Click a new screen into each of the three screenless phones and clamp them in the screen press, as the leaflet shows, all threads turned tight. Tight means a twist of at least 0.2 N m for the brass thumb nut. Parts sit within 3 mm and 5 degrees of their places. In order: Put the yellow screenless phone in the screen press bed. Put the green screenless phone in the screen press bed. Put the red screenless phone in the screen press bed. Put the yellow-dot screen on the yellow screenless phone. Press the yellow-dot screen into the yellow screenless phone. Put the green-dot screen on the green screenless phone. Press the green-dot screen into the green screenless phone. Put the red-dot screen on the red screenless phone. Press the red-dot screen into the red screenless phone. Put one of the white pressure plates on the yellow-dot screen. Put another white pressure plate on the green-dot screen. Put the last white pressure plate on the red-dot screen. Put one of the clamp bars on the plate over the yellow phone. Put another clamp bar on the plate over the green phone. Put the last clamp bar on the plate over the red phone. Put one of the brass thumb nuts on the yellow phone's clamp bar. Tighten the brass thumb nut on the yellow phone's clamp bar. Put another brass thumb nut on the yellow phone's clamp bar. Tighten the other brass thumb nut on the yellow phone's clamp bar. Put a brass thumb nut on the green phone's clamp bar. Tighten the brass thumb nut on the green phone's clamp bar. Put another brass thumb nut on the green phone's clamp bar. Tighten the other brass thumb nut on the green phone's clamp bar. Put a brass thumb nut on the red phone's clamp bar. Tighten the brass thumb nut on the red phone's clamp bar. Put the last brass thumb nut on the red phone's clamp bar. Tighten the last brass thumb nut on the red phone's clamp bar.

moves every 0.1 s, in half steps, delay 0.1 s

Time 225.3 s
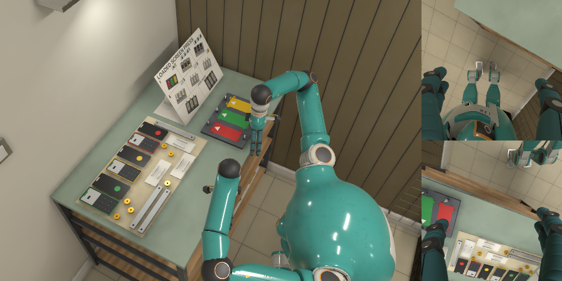C553 R546797482500600500494500400126t500425646i512574647m488574647e596768529 L516808411500600501505499600126t500575645i512426647m488426647e507767339

hold
R502492501 L500492500
R502476501499500502500e495492502 L502474501499500502500e506482502
R503458499e495476502 L504454501501500504500e512464502
R503446499501500503500e496462499 L504444501e519454500
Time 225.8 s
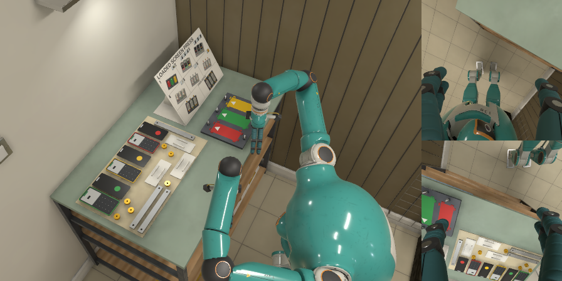C553 R546791482498600500494500400126t500425646i512574647m488574647e595766529 L516802412498600501505499600126t500575645i512426647m488426647e509762340

R504456499502500501500e501462498 L503456499e517460500
R503464499e509460499 L501464498e518462498
R500466500e514454496 L500464500e520460496
R497468501e517450495 L499468502e522464497
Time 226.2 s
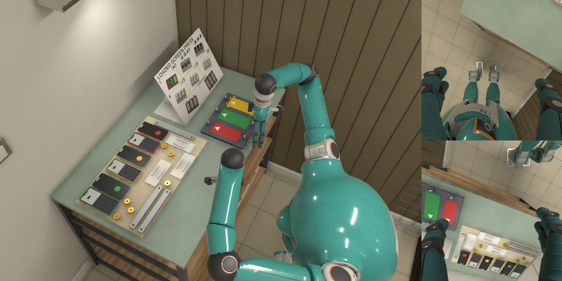C553 R547782482498600501495500400126t500425646i512574647m488574647e596756528 L516792411498600501505499600126t500575645i512426647m488426647e513753339

R497476501e519448494 L499478502e524470498
R496490501501500498500e522446493 L496494501499500496500e523480495
R495504502499500496500 L494508498e512498496
hold
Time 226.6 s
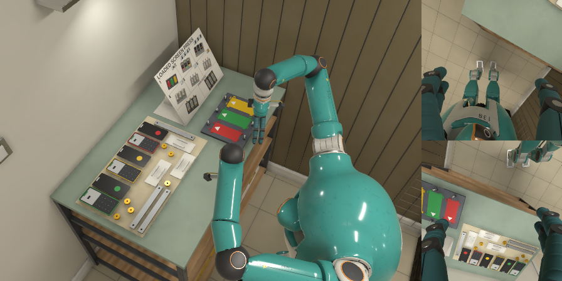C553 R546779482500600500495500400126t500425646i512574647m488574647e600746527 L516790411500600501505499600126t500575645i512426647m488426647e517749339

R497502501
hold
L502494501
B500500498
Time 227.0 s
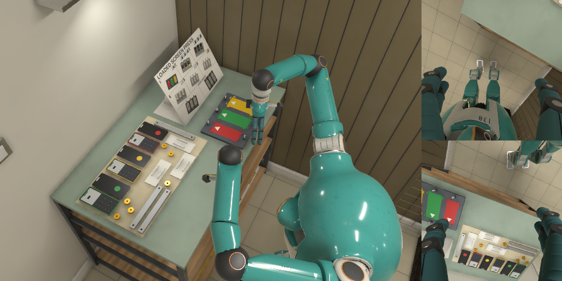C553 R546779482500600500494500400126t500425646i512574647m488574647e600746527 L516791411500600500505499600126t500575645i512426647m488426647e517750339

B502498493
B504496485
B506494476
B508492469
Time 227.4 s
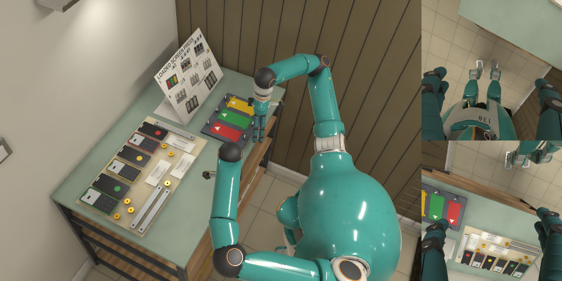C553 R548779486500600500490500400126t500425646i512574647m488574647e604746529 L515791417500600501509499600126t500575645i512426647m488426647e513750344

B511490462
B512488454
B514487447
B515485442
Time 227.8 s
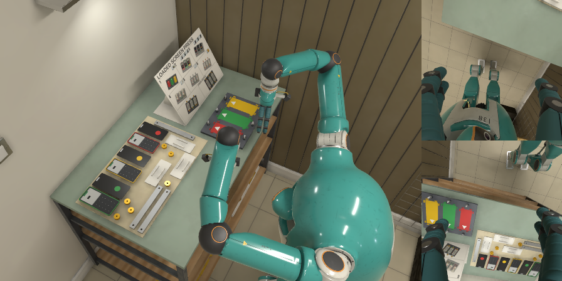C553 R557779499500600500477500403126t500425646i512574647m488574647e618746533 L515791434500600500522499598126t500575645i512426647m488426647e503749363

B516483436
B517482432
B519481427
R500500500 B520480423
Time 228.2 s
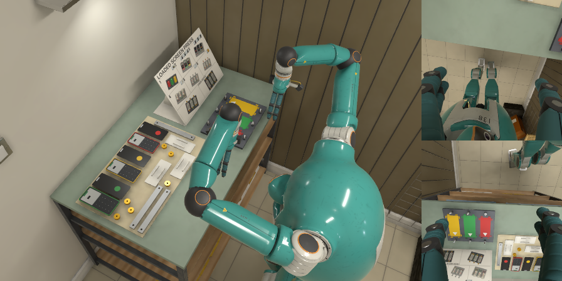C553 R573779515500600500457500410126t500425646i512574647m488574647e640746537 L519790461500600500542500591126t500575645i512426647m488426647e492749393

B520479421
B520479418
B520478417
B521478418
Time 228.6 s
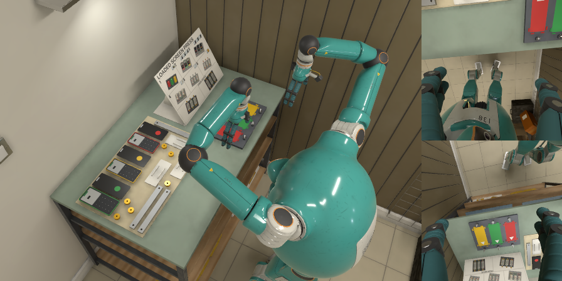C553 R597779530500600500436500423126t500425646i512574647m488574647e667746534 L530790491501600500563500578126t500575645i512426647m488426647e488749432

B521479419
B520479419
B519479422
B519480424
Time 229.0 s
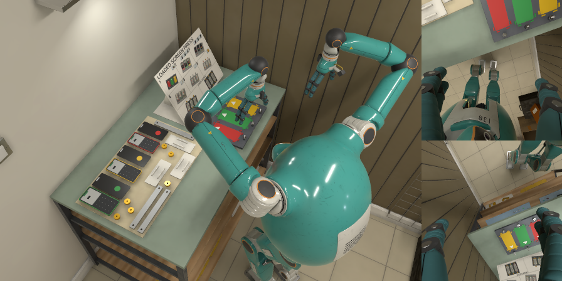C553 R623779539500600500420500441126t500425646i512574647m488574647e692746526 L549790517501600500580500560126t500575645i512426647m488426647e494749469

B519481428
B518482431
B516484437
B514485442
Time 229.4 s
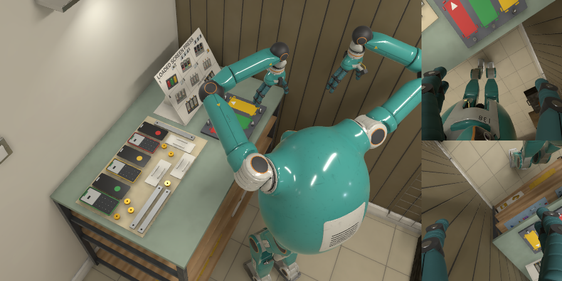C553 R646779541500600500409500459126t500425646i512574647m488574647e711746514 L570791535500600500591500542126t500575645i512426647m488426647e506749500

B513487449
B512489455
B510491462
B508492470
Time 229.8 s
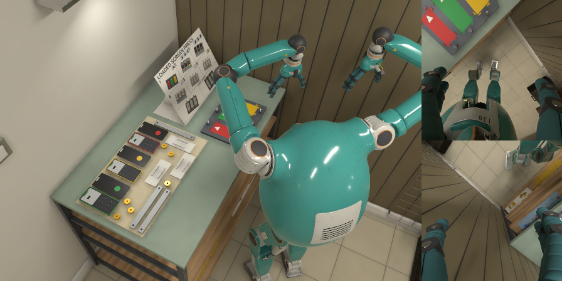C553 R662779540500600500404500472126t500425646i512574647m488574647e722746503 L585790544500600500596500529126t500575645i512426647m488426647e517749519

B506494477
B504496485
B502499493
hold
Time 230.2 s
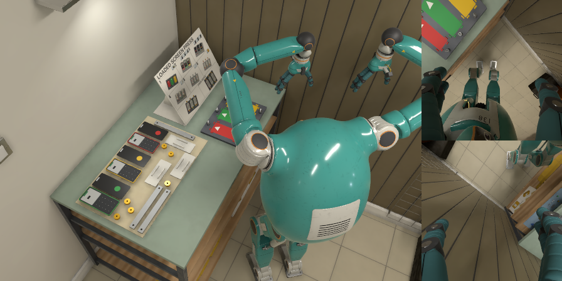C553 R668779538500600500403500477126t500425646i512574647m488574647e726746499 L591790547500600500597500524126t500575645i512426647m488426647e522749525

hold
hold
hold
hold
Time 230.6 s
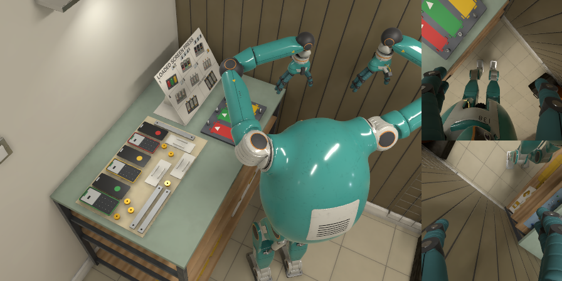C553 R667779538500600500403500477126t500425646i512574647m488574647e726746499 L591790547501600500597500524126t500575645i512426647m488426647e521749525

hold
hold
L474508491500496500500t500493500i500507500m500507500e470486488
L445516483500492500500t500488500i500512500m500512500e440484479
L416522473500490500500t500489500i500511500m500511500e414500472
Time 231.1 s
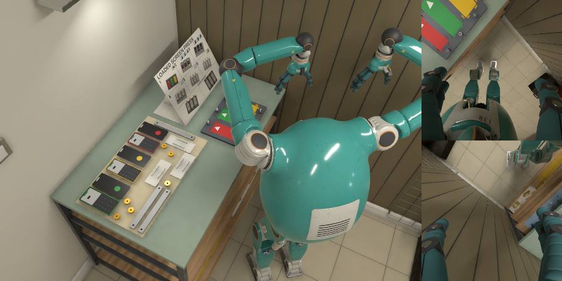C553 R668779538500600500403500477126t500425646i512574647m488574647e726746499 L587791545500600500596500526124t500571646i512430647m488430647e515747522

L397532468499488502500t500491500i500511500m500511500e400518465
L387532465499484502500t500493500i500511500m500511500
L383534464500484500500t500494500i500511500m500511500
L384534462499484502500t500494500i500511500m500511500
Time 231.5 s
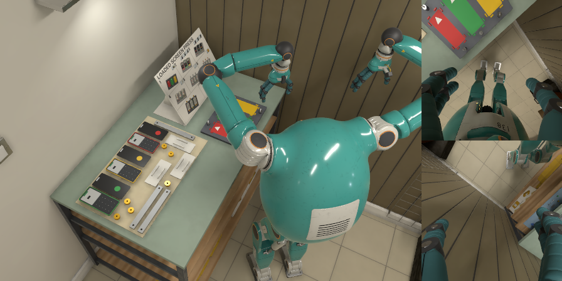C553 R667779538500600500403500477126t500425646i512574647m488574647e726746500 L565798538500600501593500536097t500559646i512445647m488445647e492752512

L382534463499484502500t500494500i500504500m500504500
L382534463499484502500t500493500i500504500m500504500
L382534463499484502500t500492500i500503500m500503500e418508395
L382534461499484502500t500499500i500504500m500504500e428502384
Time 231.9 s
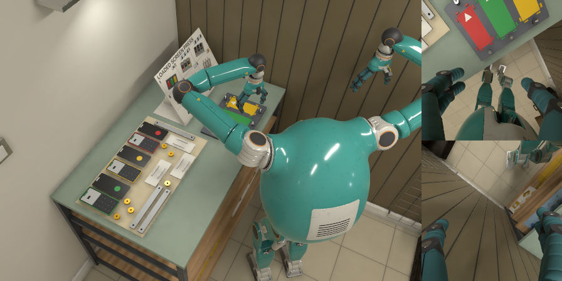C553 R667779538500600500403500477126t500425646i512574647m488574647e726747500 L539806530499600501588500547082t500551646i512452647m488452647e471755491

L382536461499484502500t500500499i500502500m500502500e438506379
L382534463501484503500e452506377
L385536464499486502500t500493500i500506500m500506500
L385532464499486502500t500497500i500500499m500500499
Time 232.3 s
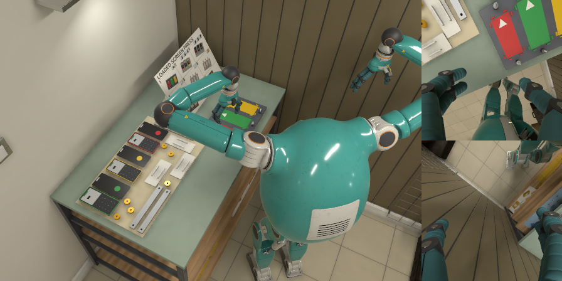C553 R667779538500600500403500477126t500425646i512574647m488574647e726746499 L512814521498600501582501557078t500550645i512455647m488455647e461756464

L384534462502484501500t500495500i500503500m500503500
L383534464502484501500t500501500i500497500m500497500
L382534463499484502500t500501500
L383534464499484502500
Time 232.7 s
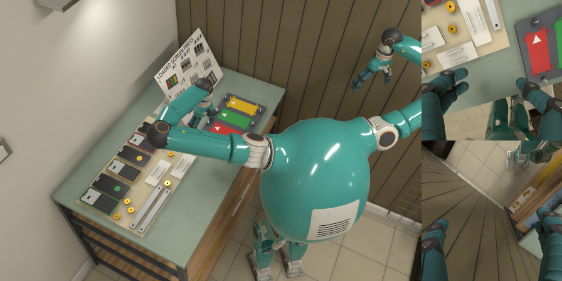C553 R668779538500600500403500477126t500425646i512574647m488574647e726746499 L487821513498600502575501566072t500546646i512456647m488456647e461751442

L383536464502484501500
L383534464502484501500
L382534463501484503500
L383536464501484503500
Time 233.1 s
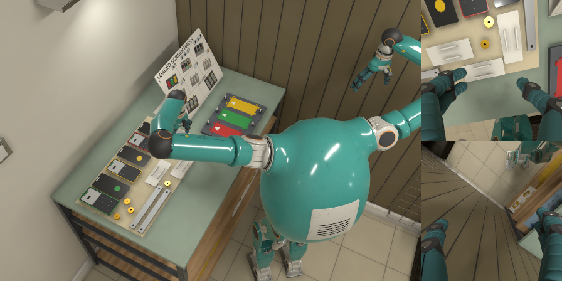C553 R668779538500600500403500477126t500425646i512574647m488574647e726746499 L461829504497600502566501575075t500547646i512455647m488455647e464747432

L383536464502484501500
L383534466502484501500
L381536465501484503500
L387538465501486503500
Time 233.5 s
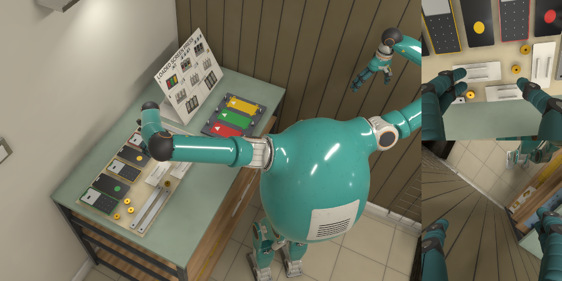C553 R668779538500600500403500477126t500425646i512574647m488574647e726746499 L435836496496600502557500582075t500547646i512455647m488455647e463748432

L395538468501486503500
L408536472501488503500
L423534477501492503500
L441530481502494501500
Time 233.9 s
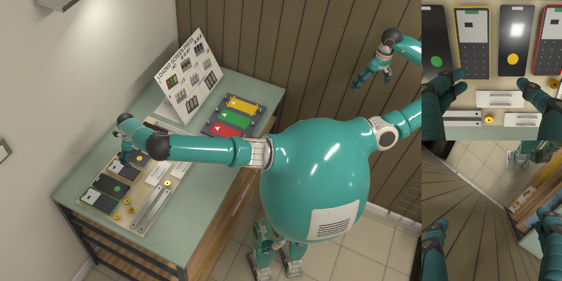C553 R667779538500600500403500477126t500425646i512574647m488574647e726746499 L413844489495600503549500587075t500547646i512455647m488455647e460755438

L457524485500494500500
L477512492
L494504498
hold
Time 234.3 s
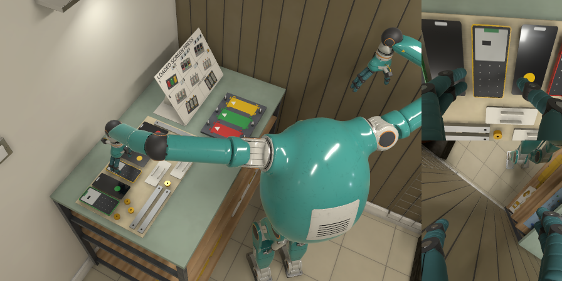C553 R667779538500600500403500477126t500425646i512574647m488574647e726746499 L405848486495600503546500589075t500547646i512455647m488455647e459759440

hold
L507514517492500506500
L512526534484500509500
L515532541482500511500
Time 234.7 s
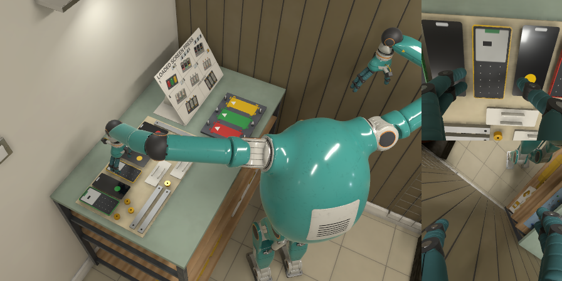C553 R668779538500600500403500477126t500425646i512574647m488574647e726746499 L406850488493600498546505589075t500547645i512455647m488455647e458761443

L513530536483500511500
L509532524491500507500
L502530507
L500520500
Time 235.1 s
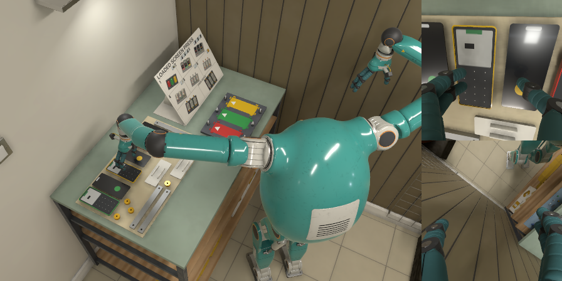C553 R668779538500600500403500477126t500425646i512574647m488574647e726746499 L408857494487599489545516588075t500547645i512455647m488455647e457767449

L501508503
L504504508
L507502511
L506490508
